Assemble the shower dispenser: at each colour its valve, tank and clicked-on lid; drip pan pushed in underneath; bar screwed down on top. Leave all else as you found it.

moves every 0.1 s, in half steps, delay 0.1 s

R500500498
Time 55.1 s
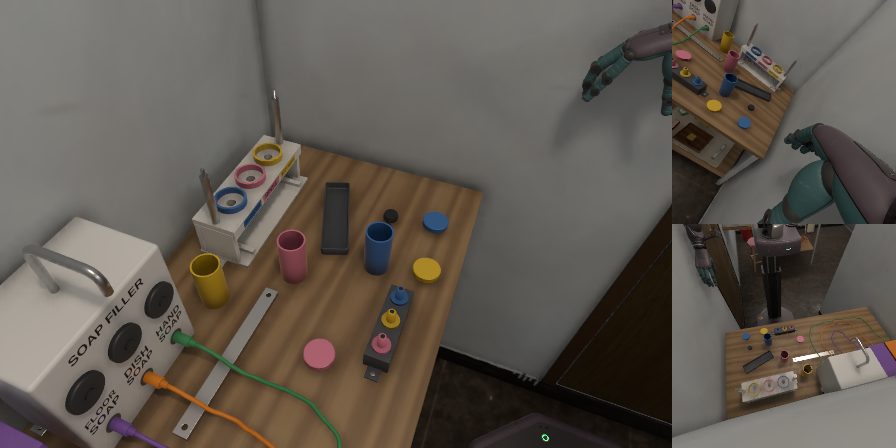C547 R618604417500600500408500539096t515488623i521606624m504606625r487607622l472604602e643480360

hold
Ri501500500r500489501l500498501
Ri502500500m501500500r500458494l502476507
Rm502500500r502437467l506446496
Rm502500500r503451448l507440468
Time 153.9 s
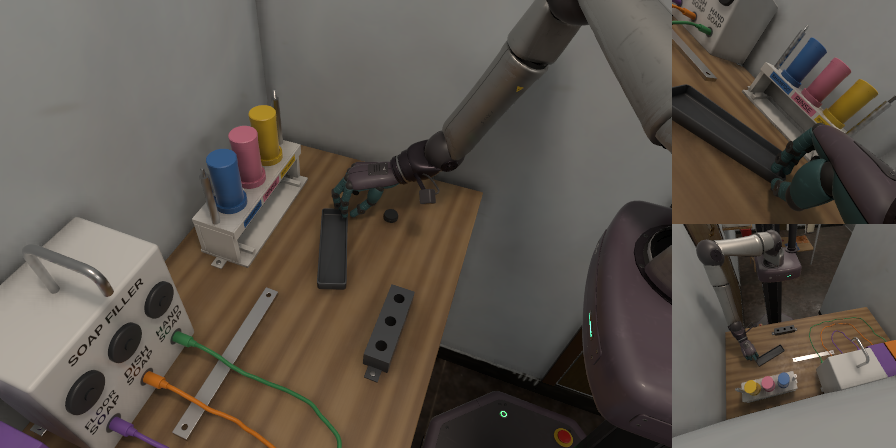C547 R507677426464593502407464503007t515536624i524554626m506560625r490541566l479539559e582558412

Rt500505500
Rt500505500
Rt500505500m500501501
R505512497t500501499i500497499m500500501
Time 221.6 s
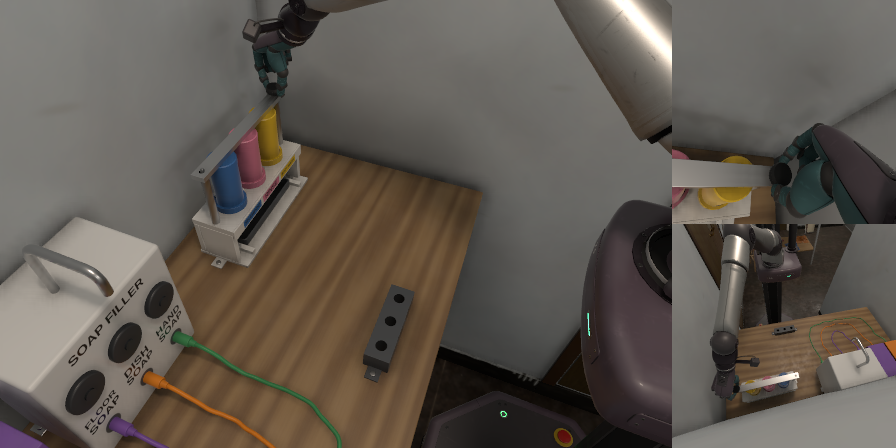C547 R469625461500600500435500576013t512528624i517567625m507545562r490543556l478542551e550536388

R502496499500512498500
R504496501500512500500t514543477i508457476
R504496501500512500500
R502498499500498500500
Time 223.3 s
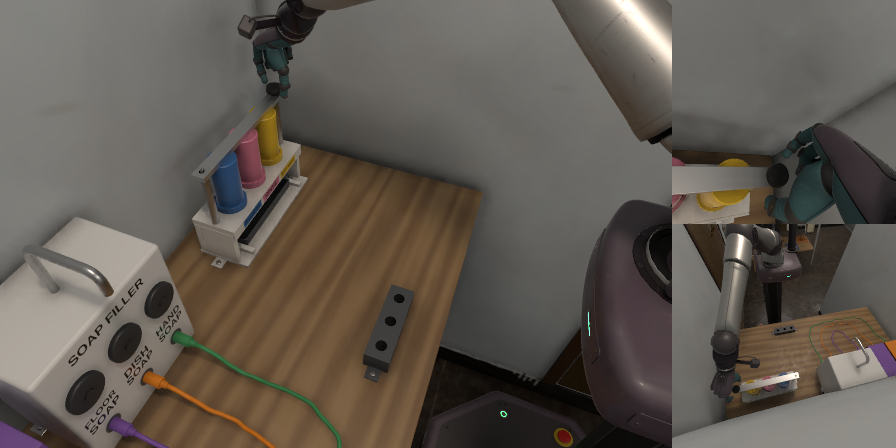C547 R469622461500600500438500579037t515512624i515583625m507544568r490541560l478540555e549535387

R523450489500496500500t500501500m500499505r500499505
R550456481500490500500t500501500m500499504r500499504
R577464471500486500500l500500501
R599472462500482500500r500500501
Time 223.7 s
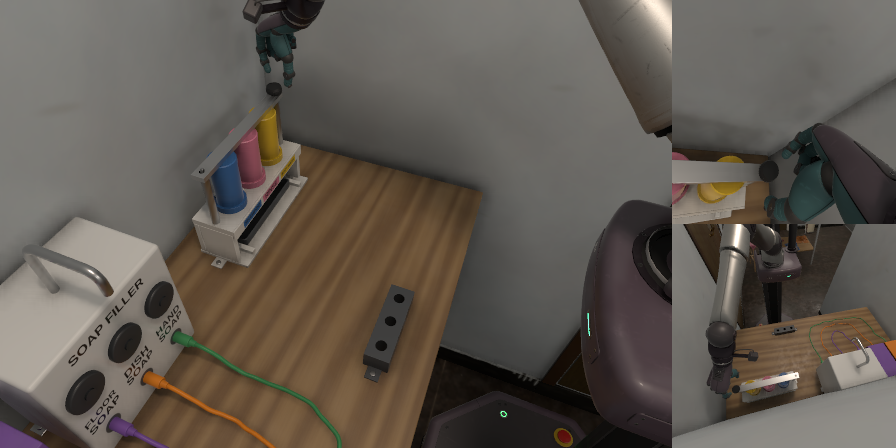C547 R475615459500600500435500576034t515513624i516581625m507543574r490540565l479539559e555527385

R613478455500480500500
R616482453500480500500
R611484454498482500500
R593488462498484500500
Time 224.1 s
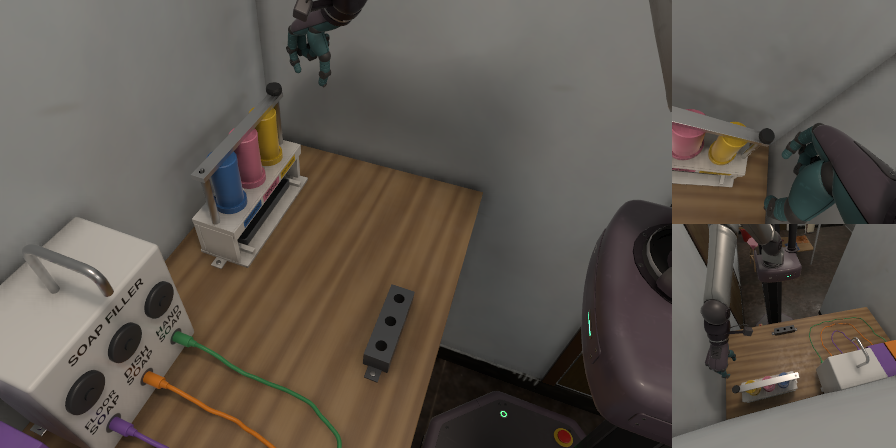C547 R492612451500600500428500569034t515513624i516581625m507543574r490540566l478539559e571515384

R573490470498488500500
R545494482
R523496489500496500500
hold
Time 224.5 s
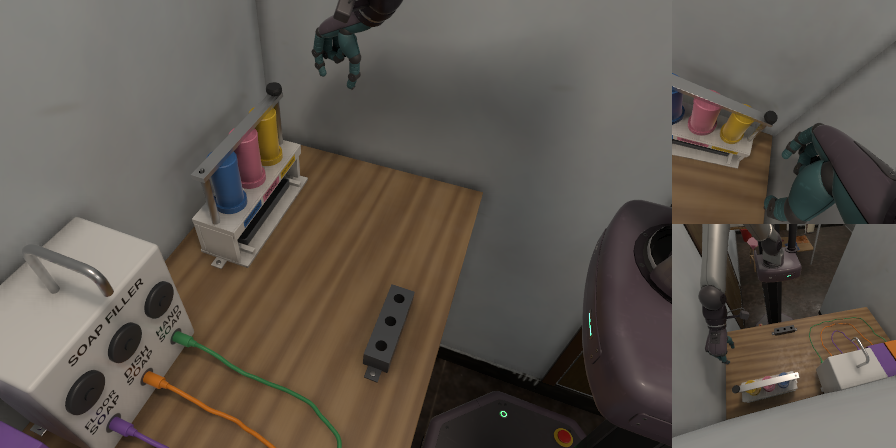C547 R501611448500600500424500565034t515513624i516581625m507543574r490540566l478539559e580511383

hold
hold
hold
hold
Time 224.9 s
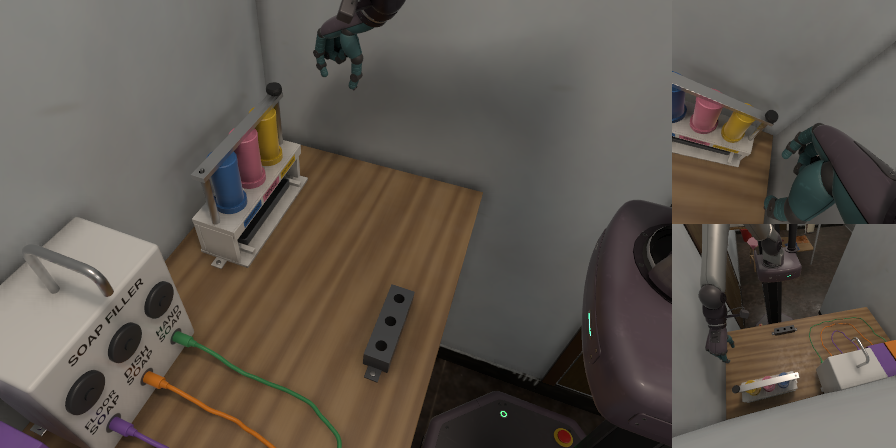C547 R501611447500600500424500565034t515513624i516581625m507543574r490540566l478539559e580511383

hold
hold
R502498499
hold
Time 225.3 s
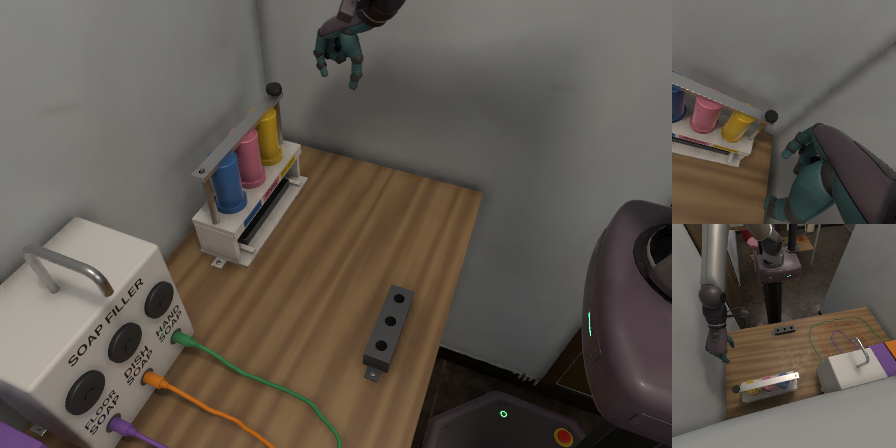C547 R501611447500600500424500565034t515513624i516581625m507543574r490540566l478539559e580511383

done
